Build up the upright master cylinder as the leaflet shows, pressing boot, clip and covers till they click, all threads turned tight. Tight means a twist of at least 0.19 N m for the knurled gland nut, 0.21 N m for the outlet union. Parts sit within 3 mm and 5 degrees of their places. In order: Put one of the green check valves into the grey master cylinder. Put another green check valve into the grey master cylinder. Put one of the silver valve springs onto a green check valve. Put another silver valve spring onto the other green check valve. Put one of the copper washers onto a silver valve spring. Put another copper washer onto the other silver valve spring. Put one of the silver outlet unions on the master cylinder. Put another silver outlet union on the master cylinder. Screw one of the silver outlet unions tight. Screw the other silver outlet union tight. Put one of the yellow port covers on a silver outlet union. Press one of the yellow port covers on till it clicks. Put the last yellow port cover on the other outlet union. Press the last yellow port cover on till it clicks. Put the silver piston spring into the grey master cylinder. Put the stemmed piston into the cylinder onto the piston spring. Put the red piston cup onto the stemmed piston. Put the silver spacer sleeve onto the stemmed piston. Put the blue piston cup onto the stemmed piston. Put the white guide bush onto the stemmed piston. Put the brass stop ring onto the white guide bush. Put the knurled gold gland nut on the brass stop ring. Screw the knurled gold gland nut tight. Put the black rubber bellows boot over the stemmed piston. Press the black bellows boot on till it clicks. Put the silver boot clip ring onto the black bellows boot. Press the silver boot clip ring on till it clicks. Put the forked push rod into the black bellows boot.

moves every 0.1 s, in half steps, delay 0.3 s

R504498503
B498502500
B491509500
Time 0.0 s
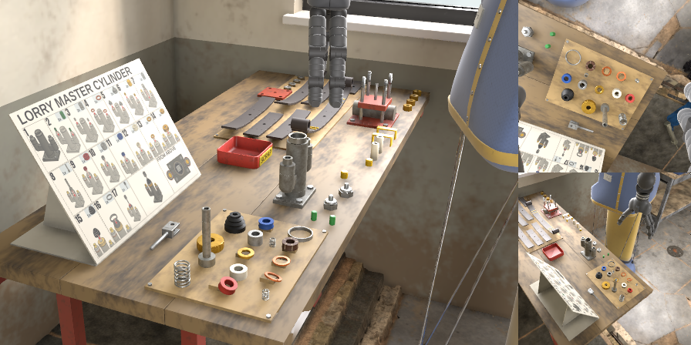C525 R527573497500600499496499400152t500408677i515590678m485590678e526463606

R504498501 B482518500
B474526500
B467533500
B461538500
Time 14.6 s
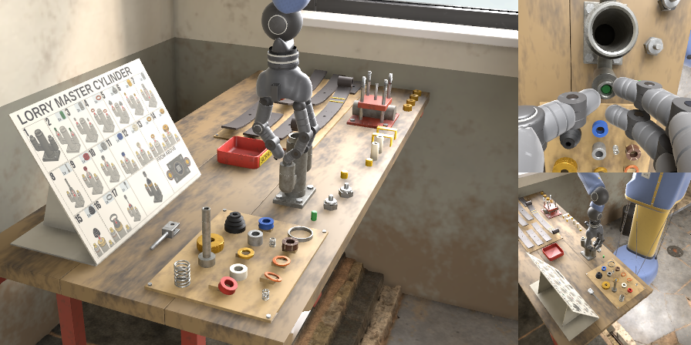C525 R516627551506600501591495460009t500484677i515518678m485513677e568491629

hold
Rm500501500
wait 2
R512484486t500497500i500502500m500503500
R525474470500498502500
R539492449499498504500i500502500
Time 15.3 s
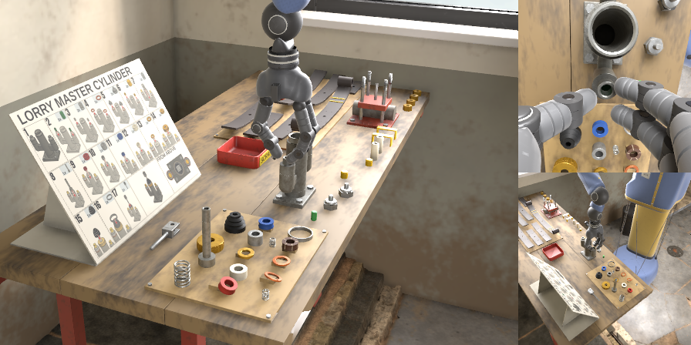C525 R516627551506600501591495460015t500481677i515519678m485518678e568491629

R551524437499498504500
R548550441499498504500m500501500e475530470
R538562451499498506500e474536472
R527564468e477542482
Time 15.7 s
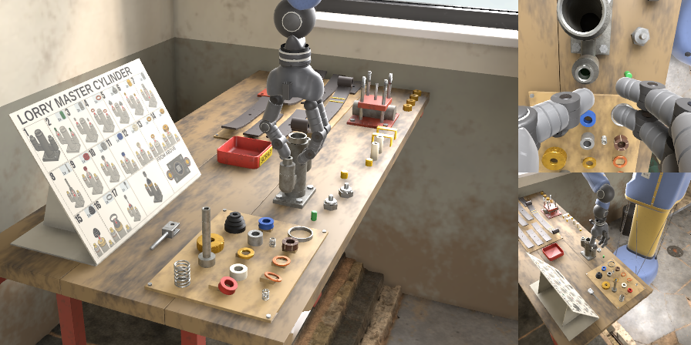C525 R522625543504600500592496460020t500478677i515520678m485520678e568489627

R517560482499500504500e479544491
R507550493e484540497
R505540497e488532500
R502522498
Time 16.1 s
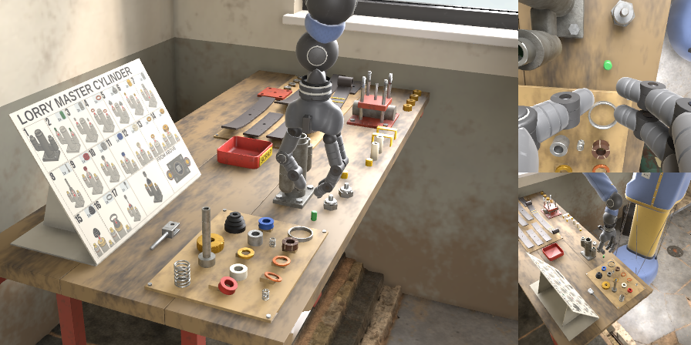C525 R529638535501600501592499461021t500478677i515521678m485521678e563496621

R502504498500500502500
hold
hold
R507516509
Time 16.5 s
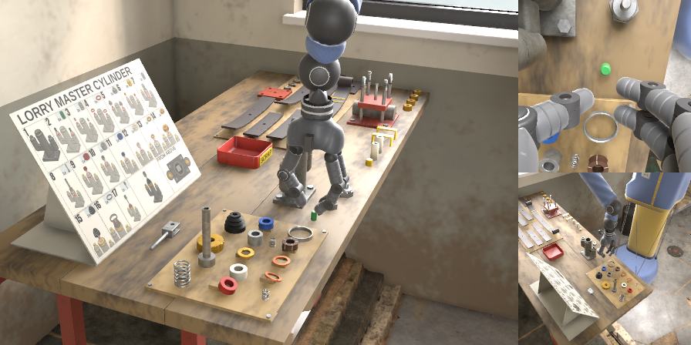C525 R529646534501600500592500461021t500478677i515521678m485521678e560502620

R511536520
R511542520
R507534509
R504518501
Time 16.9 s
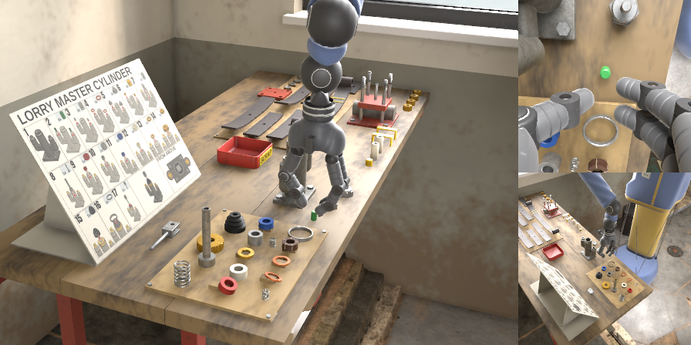C525 R530648536500600500592500461021t500478677i515521678m485521678e560502621

hold
hold
hold
Rt500504500i500495500m500496500
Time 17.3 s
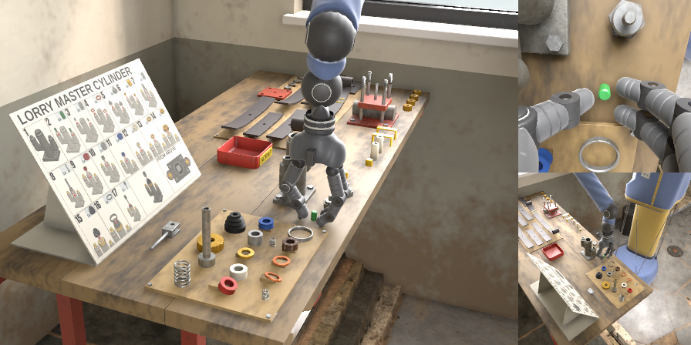C525 R531655538500600500592500461021t500478677i515521678m485521678e559508623

Rt500505500i500494500m500495500
Rt500505500i500494500m500495500
Rt500505500i500494500m500495500
Rt500505500i500494500m500495500
Rt500505500i500494500m500495500
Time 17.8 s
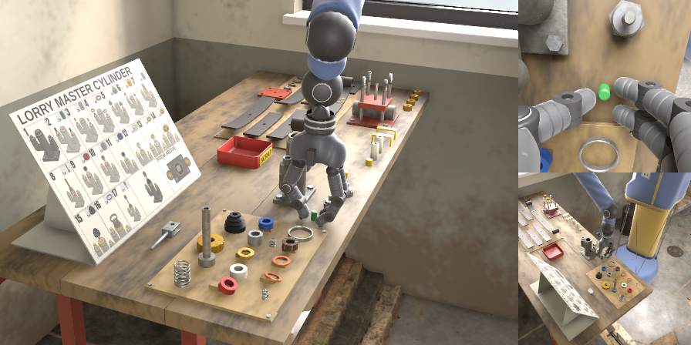C525 R531655538500600500592500461015t500481677i515517678m485518678e559508623

Rt500499500i500499499m500495500
Rt500499500m500495500
Rt500504498i500495498m500499499
Rt500508497i500493498m500498498
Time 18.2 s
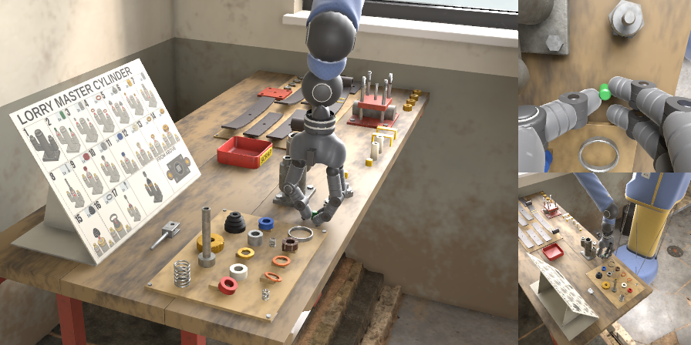C525 R531655538500600500592500461005t500485677i515513679m485513678e559508623

hold
Rt500506498
Ri500493498
hold
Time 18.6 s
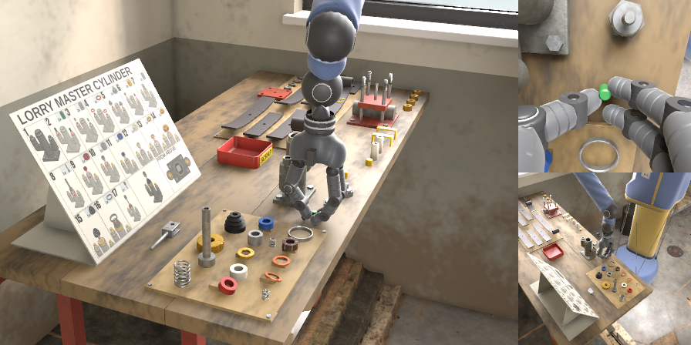C525 R531655538500600500592500461002t500486676i515512679m485509677e559508623

Ri500492497
hold
hold
hold
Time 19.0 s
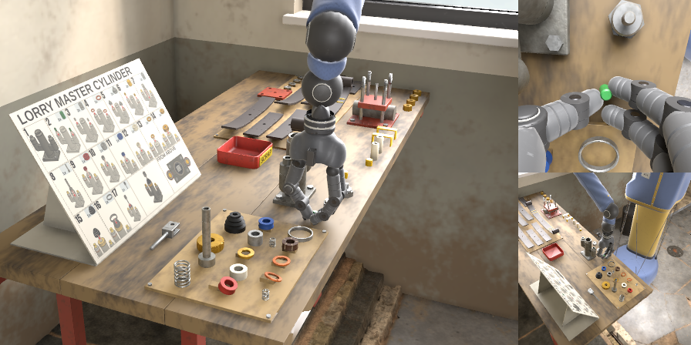C525 R531655538500600500592500461001t500487676i515513679m485508676e559508623

R500476500e506484503
R500452498e512468504
R500426498500500498500e518454511
R502414498e522450512
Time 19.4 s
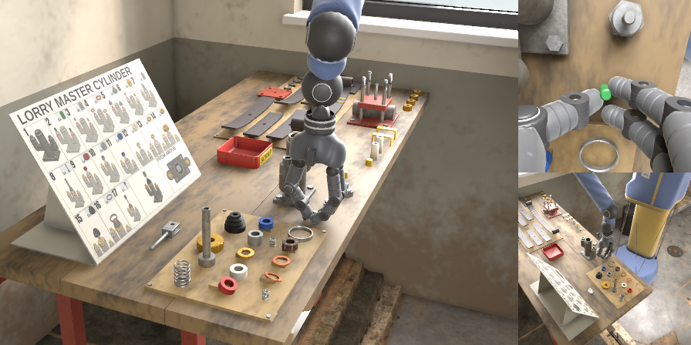C525 R531655538500600500592500461001t500487676i515513679m485508676e559508623

R500402500500500498500e526444512
R501398504501500496500e528444515
R499400520e534446526
R498414540501502496500e538454539
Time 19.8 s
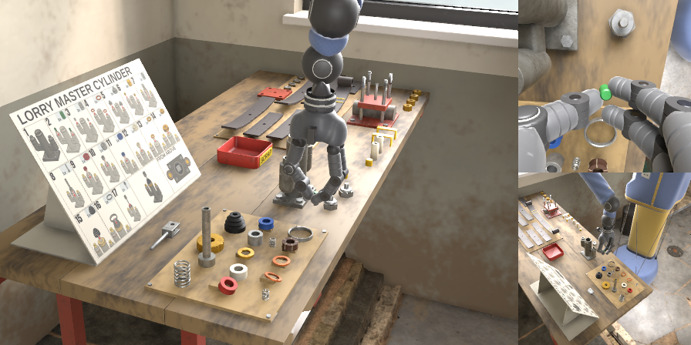C525 R531641538501600500592499461001t500487676i515513679m485508676e563498624

R495432566e542466551
R495450584e545476562
R493464592501500496500
R495472594
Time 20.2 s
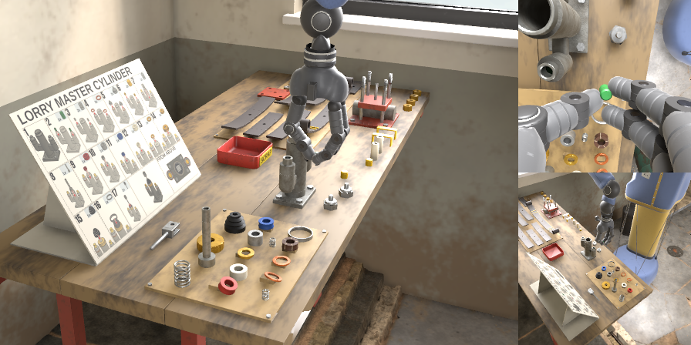C525 R531621543502600500592498461001t500487676i515513679m485508676e571486630

R493482594503500496500
R496496588
R498524564503502496500e509540546
R500546536e491558531
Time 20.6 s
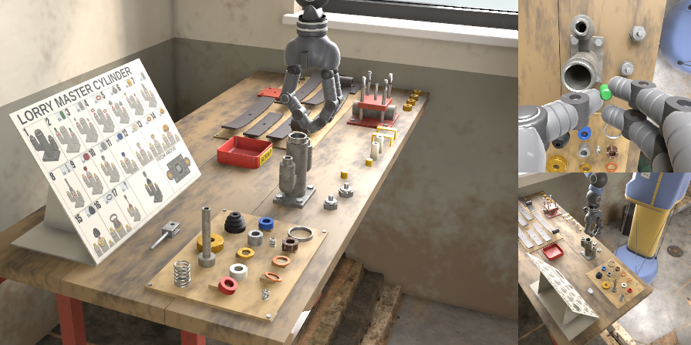C525 R529613562504600499592496461001t500487676i515513679m485508676e581482645

R500554514
R502544502
R503522496
hold
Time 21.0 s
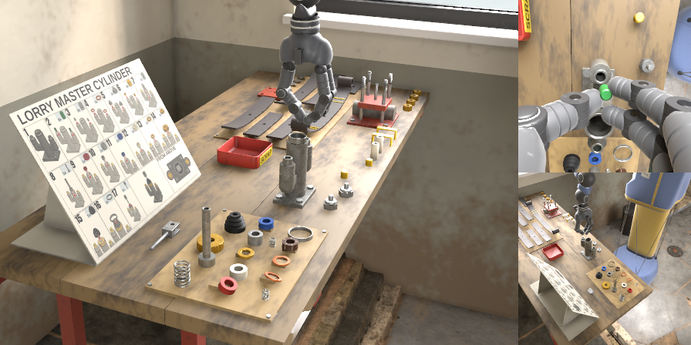C525 R528618577506600500591494460001t500487676i515513679m485508676e584488655

hold
hold
hold
R501500496
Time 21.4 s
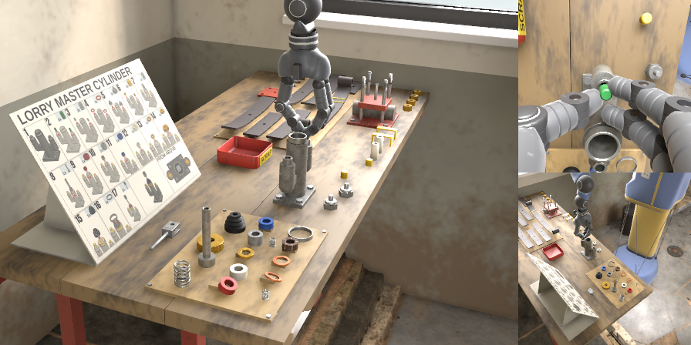C525 R528624577506600501591494460001t500487676i515513679m485508676e582492655

R501504494
R501504496
R500502498
R502502498
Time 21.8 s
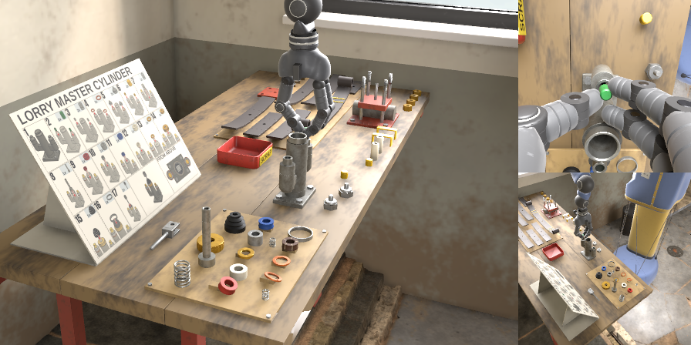C525 R528624577506600501591494460001t500487676i515513679m485508676e582492655

R503502496
R501502496
R501500496
R502502498
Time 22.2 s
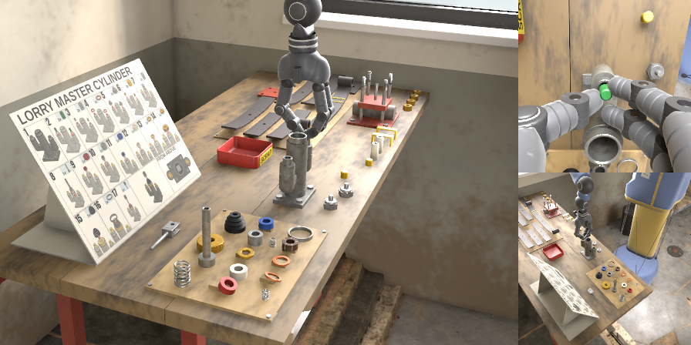C525 R528626577506600500591494460001t500487676i515513679m485508676e582493655

R502504498
hold
hold
hold
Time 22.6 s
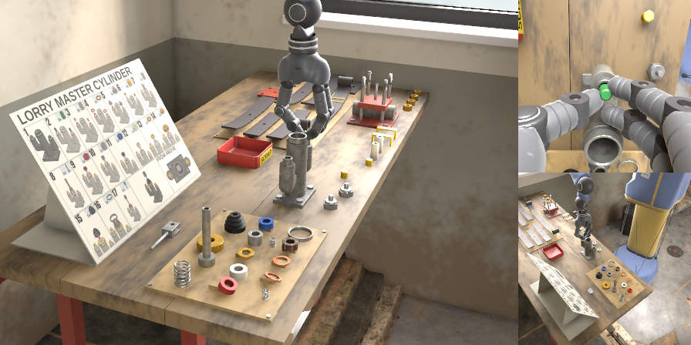C525 R528626577506600501591494460001t500487676i515512679m485508676e581494655

Rt500503499i500494498
Rt500501500i500498499
Rt500499500i500501500m500501500
Rt500498500i500502500m500503500
